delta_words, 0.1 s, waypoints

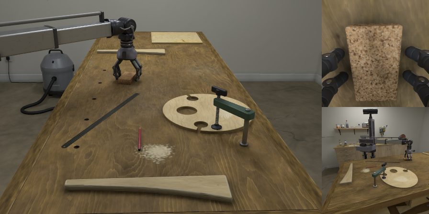R -155 536 1568, 0 100 0, 98 0 -22, 79, tips 18 -48 147, 18 47 147, -18 47 147, -18 -48 146. Camera 559, 0 41 91, 100 -1 0

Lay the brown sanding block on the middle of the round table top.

R up 1 close 11t500508500i500493500m500493500r500508500
